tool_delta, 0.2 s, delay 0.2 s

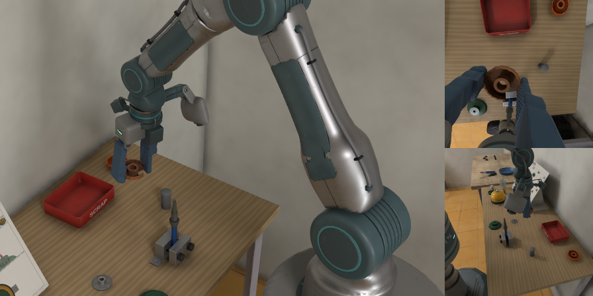R -120 982 1228, -5 100 9, 78 -2 62, 53. Base. Camera 1168, 3 60 80, 100 -5 0

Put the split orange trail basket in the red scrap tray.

R572478569500512494490 B500500500
